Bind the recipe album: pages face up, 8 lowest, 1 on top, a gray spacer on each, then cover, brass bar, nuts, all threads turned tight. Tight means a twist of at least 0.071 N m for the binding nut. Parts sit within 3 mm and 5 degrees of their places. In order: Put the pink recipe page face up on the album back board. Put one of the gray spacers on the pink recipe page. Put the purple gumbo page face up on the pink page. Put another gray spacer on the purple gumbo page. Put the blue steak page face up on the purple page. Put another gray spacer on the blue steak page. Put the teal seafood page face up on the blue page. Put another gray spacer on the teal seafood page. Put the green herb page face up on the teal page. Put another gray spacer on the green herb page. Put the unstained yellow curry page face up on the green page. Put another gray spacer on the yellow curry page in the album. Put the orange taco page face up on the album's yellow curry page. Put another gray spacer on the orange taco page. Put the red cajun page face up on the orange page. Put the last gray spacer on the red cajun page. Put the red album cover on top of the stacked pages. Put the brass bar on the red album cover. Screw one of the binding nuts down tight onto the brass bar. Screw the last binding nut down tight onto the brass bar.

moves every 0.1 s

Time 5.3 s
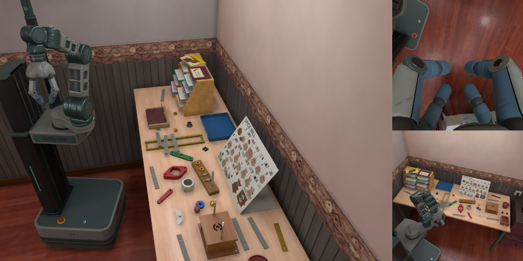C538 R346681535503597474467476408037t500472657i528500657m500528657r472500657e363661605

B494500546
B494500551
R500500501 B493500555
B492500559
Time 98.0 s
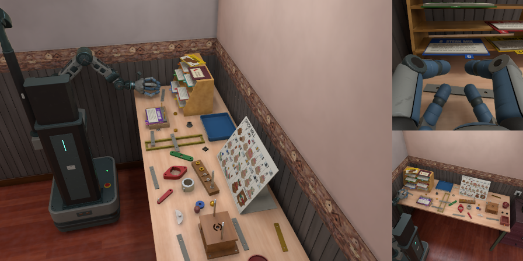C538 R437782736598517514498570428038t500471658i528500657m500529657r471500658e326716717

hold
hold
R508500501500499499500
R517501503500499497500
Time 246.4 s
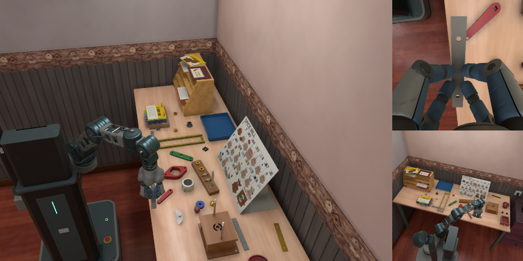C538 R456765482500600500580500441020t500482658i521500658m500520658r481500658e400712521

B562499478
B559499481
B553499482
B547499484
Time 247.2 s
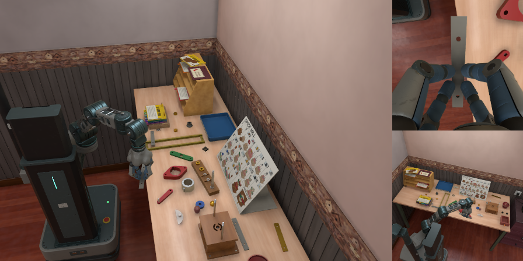C538 R442765508500600500575500434020t500482658i521500658m500520658r481500658e389712554

B509500498
hold
hold
hold
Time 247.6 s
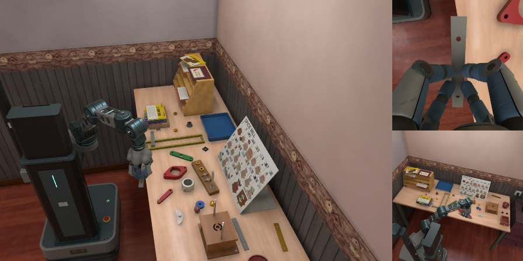C538 R442765509499600500575500433020t500482658i521500658m500520658r481500658e388712556

hold
R499500507
R497500514
R496499525500499500500e495492521
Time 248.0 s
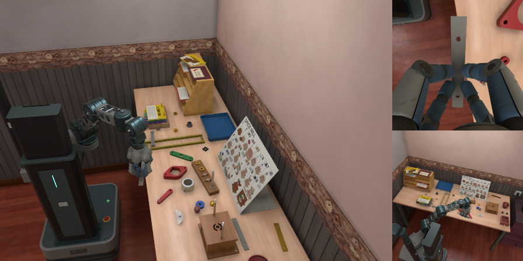C538 R441765513500600500575500433020t500482658i521500658m500520658r481500658e387710559

R494499533e494494530
R492498543500498500500e494498541
R491498551
R490499554500498500500
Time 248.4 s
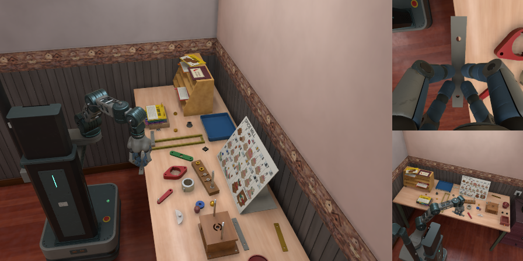C538 R438765532500600500576500435019t500482658i521500658m500520658r481500658e384708575

R490499554
R490499555500498501500
R492499555500498501500
R494498555500498501500
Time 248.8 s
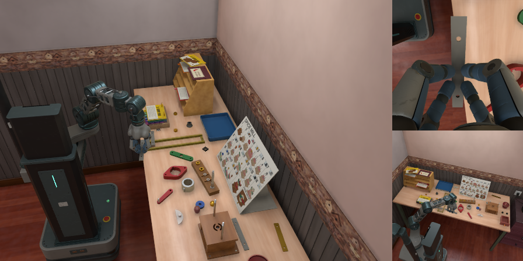C538 R435764555500600500578500437019t500482658i521500658m500520658r481500658e378708595

R495498555500498501500
R497498556500497500500
R499498556500497500500
R500498556500497500500
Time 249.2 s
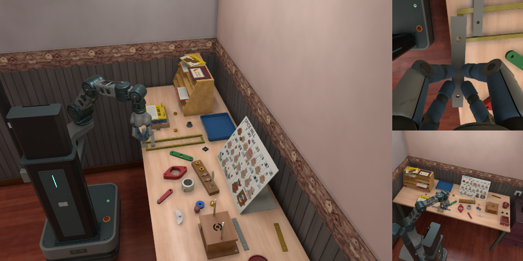C538 R435763579500600499580500440019t500482658i521500658m500520658r481500658e372708610

R501499555501497501500
R501499555
R502501555500498500500
R502502556500497500500
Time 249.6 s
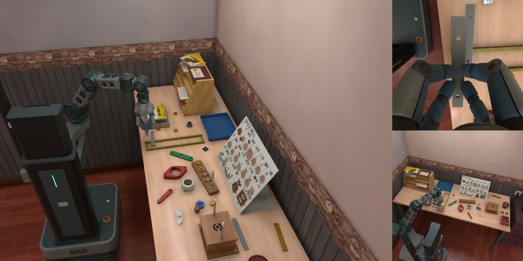C538 R436763602500600500582500443019t500482658i521500658m500520658r481500658e367707621

R502502556e496500520
R504503554500498500500
R504504555
R504504556501498500500
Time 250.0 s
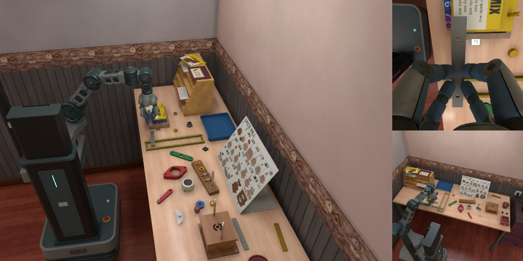C538 R438764626500600499584500445019t500482658i521500658m500520658r481500658e367709630

R505505555
R505505553500499500500
R503504553500498499500
R503503546
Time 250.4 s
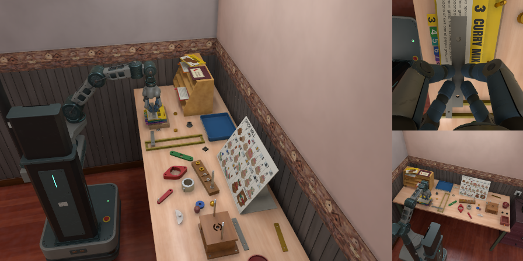C538 R440766648500600500585500447019t500482658i521500658m500520658r481500658e368710640

R503502537
R503503527500499500500
R502502519
R501501509
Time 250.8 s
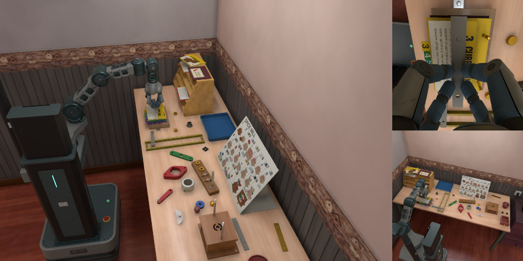C538 R441767659500600500586500448019t500482658i521500658m500520658r481500658e371712645

hold
R499500500
hold
hold
hold
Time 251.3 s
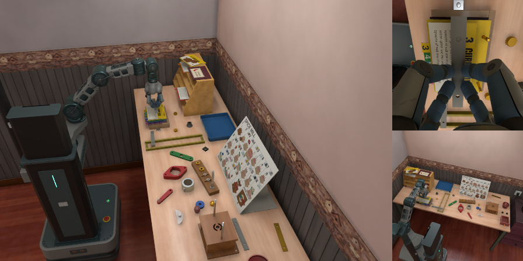C538 R441767659500600500586500448019t500482658i521500658m500520658r481500658e371712645

R505501501e504496499
R510502502e510496498
R517503502e517497496
R519504503500500500500e522496493
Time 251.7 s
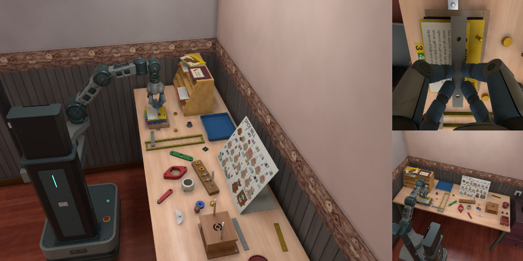C538 R445767660500600500586500448019t500482658i521500658m500520658r481500658e375711644

R520505503e523497492
R518506502501500500500e519500490
R512505502e513501492
R506506501e506501496
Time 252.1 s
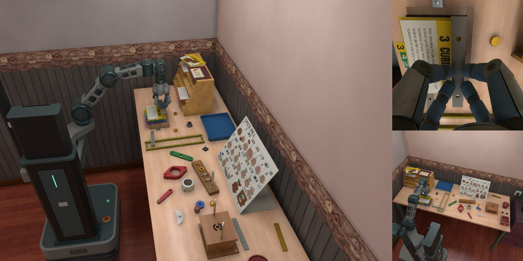C538 R452769661500600500585501448019t500482658i521500658m500520658r481500658e383711641

R502507501e501502500
R500506500e499502501
R500504500e498502501
R500503500e498501501
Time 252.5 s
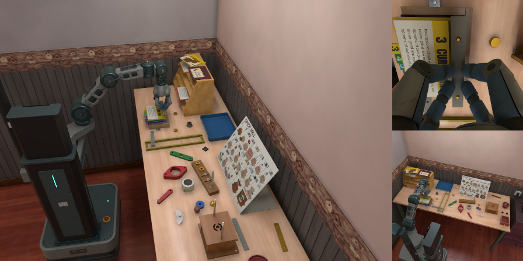C538 R453772661500600501586501448019t500482658i521500658m500520658r481500658e383712641

Re499500501
hold
hold
hold
R500502500
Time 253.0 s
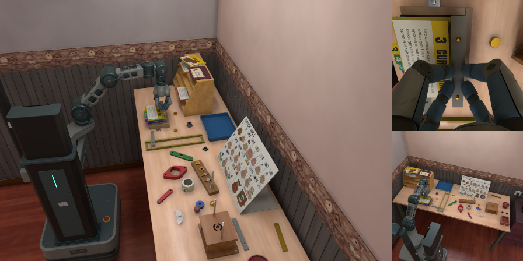C538 R453772661500600501586501448019t500482658i521500658m500520658r481500658e383712642

R500506500
R500509500
R499511500499500500500e498500504
R500514500e498501503
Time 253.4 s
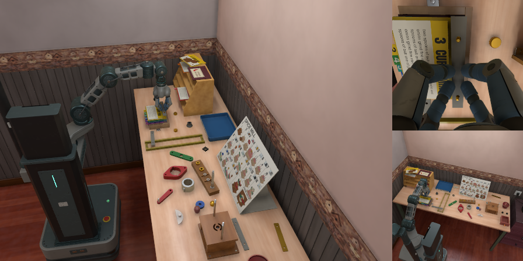C538 R453774661500600500586500448019t500482658i521500659m500520658r481500658e383712643

R501511500m500476487
Rt500513494i480500490m500482491r516500491
Rt500502497i493500495m500494496r504500496
Rt500495499i503500499m500503499r495500500
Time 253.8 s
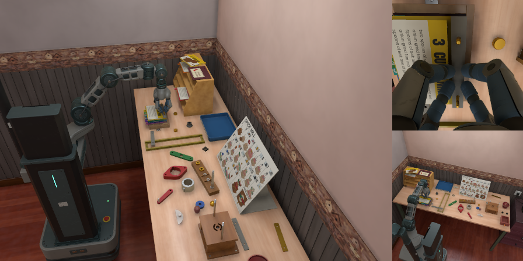C538 R453777661500600500586500448020t500482658i521500658m500520658r481500657e383713643

Rt500493499i504500499m500505499r494500500
Rt500493500i505500500m500505500r494500501
Rt500497500i503500500
Ri501500500m500501500r499500500
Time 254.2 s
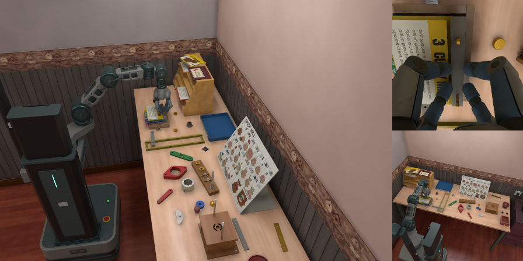C538 R453777661500600500586500448031t500475657i525500657m500525657r475500658e383713643

Rt500497500i504500500m500504500r496500500
R500495500
R500489501i503500500r497500500
R500483502501501499500
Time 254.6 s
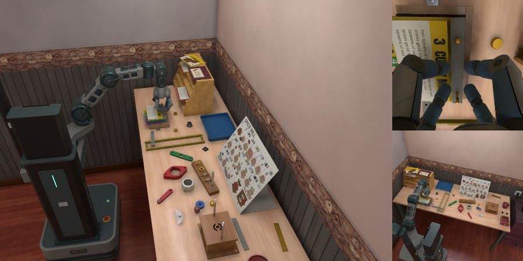C538 R453774661500600500586500448037t500472657i528500657m500528657r472500658e383712643

R501480505501502499500
R503479510502504498500e509490486
R505481516504506497500e511488479
R505487520506510495500e505490486
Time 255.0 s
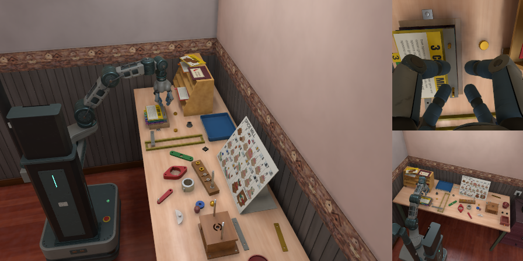C538 R455765666504600503581498442038t500472657i528500657m500529657r472500658e385709639

R505493527507512494500e497495498
R506499533507513493500e491497510
R510502534508514492500e489499515
R510502535508515491500e488500517
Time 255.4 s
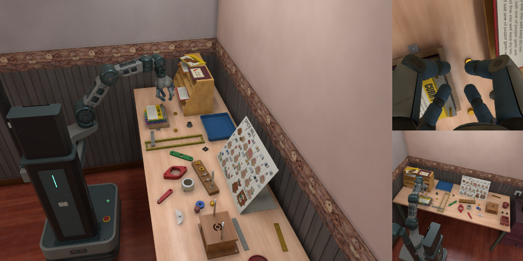C538 R459765680516598512568497427038t500472657i528500657m500529657r472500658e383708641

R509501535508515491500
R508500534508514491500
R508499532508514491500
R507497530509514490500
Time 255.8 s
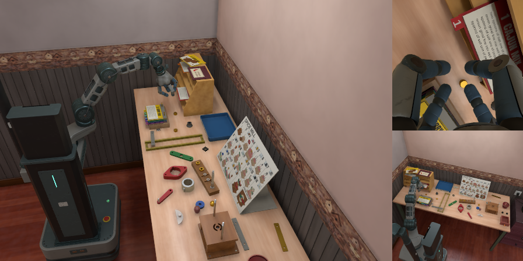C538 R463765694531593518551499414038t500472657i528500657m500529657r472500658e379709648

R506496529510514490500
R505495528510514491500
R506494528509514491500
R505494527509513491500
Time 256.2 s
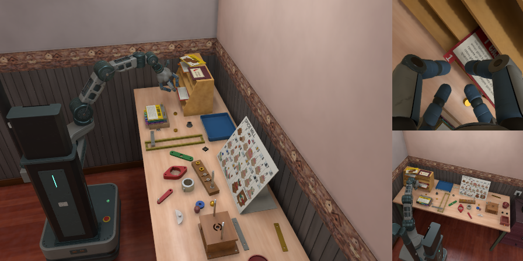C538 R466762706547585522532506406038t500472657i528500657m500529657r472500658e374709654

R503492526510513491500
R502491524511513491500
R501490524511512490500
R499489523511511490500
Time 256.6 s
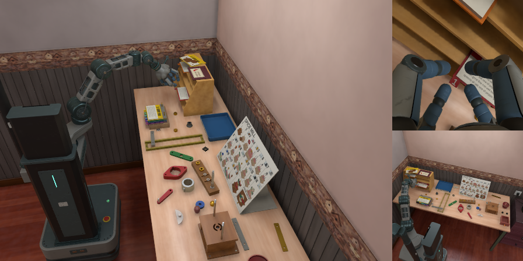C538 R467758717562574525517518403038t500472657i528500657m500529657r472500658e368709660

R498487521511511490500
R498486520512511490500
R497486520512511490500
R495485519512510490500
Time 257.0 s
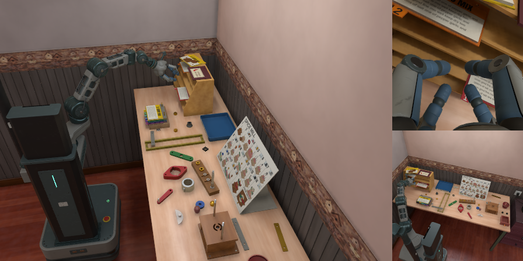C538 R467752726576560525505534406038t500472657i528500657m500529657r472500658e361709665

R493483519512509490500
R491481517512509489500
R489480517513508489500
R486479516513507489500
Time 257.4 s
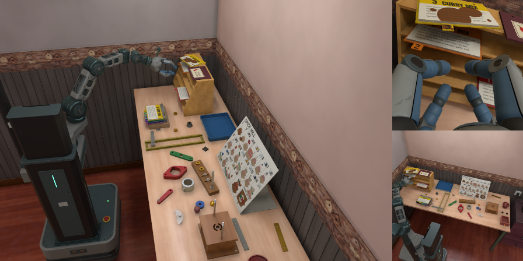C538 R463744733587543525500550414038t500472657i528500657m500529657r472500658e355710670

R485478514513506488500
R485482513513506489500
R486487512512506490500
R489497510510504491500
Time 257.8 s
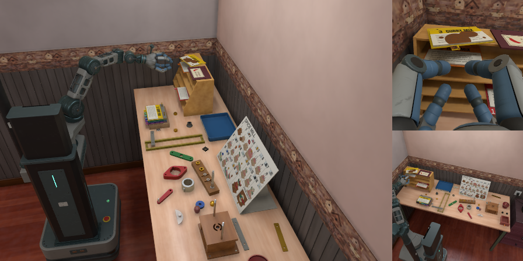C538 R457736739594525524502565424038t500472657i528500657m500529657r472500658e347711675

R491507509507503493500
R494515505505502495500
R496520504503502497500
R499519501
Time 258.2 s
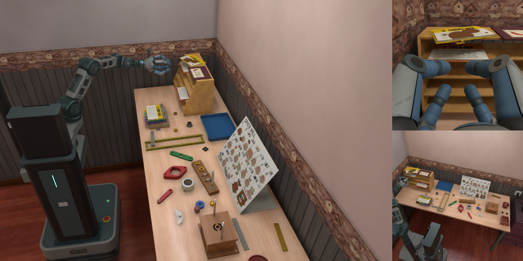C538 R455743741596517522504570428038t500472657i528500657m500529657r472500658e345714679

R500516500
R500509499
hold
hold
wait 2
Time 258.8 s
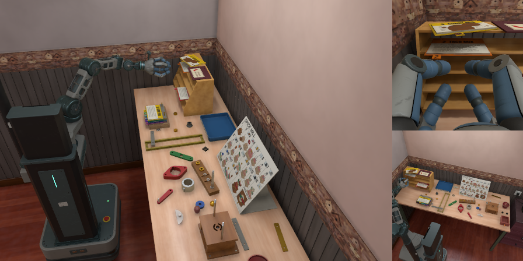C538 R455746741596517522504570428038t500472657i528500657m500529657r472500658e346716680

R508501502501500498500
R518502504501499495500
R529504506502499492500
R535504507503500490500
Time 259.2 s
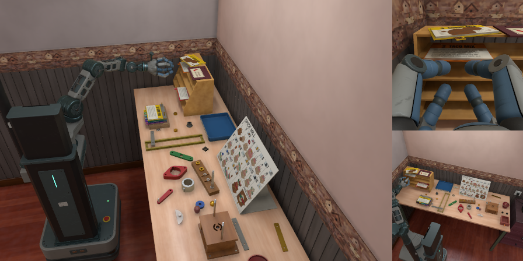C538 R462746742597511523509570429038t500472657i528500657m500529657r472500658e351720682

R534504508502500491500
R529503508501499493500
R523501506501499496500
R518500504
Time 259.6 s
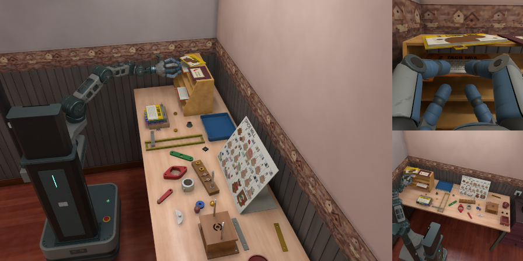C538 R475747745597501523516571431038t500472657i528500657m500529657r472500658e361732685

R513500503
R508500502
R504500501
hold
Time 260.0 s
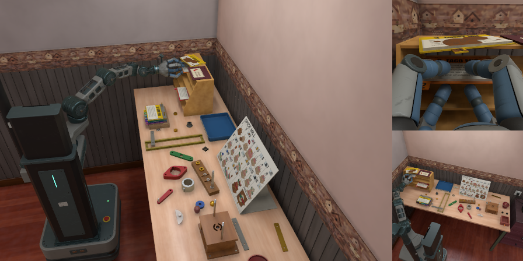C538 R479747746597500523516571431038t500472657i528500657m500529657r472500658e365735686

hold
R500500500t500504500i495500500m500496500r505500500
hold
Rt500504500i495500500m500496500r505500500
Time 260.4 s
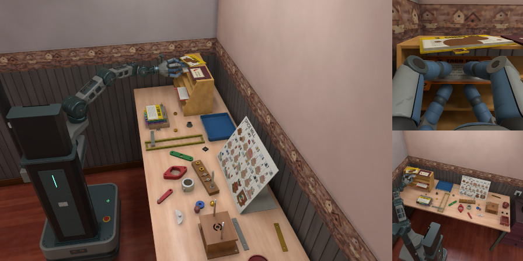C538 R479747746597500523516571431032t500475657i525500657m500526657r475500658e365735686

Rt500504500i495500500m500496500r505500500
Rt500504500i495500500m500496500r505500500
Rt500504500i495500500m500496500r505500500
Rt500504500i495500500m500496500r505500500
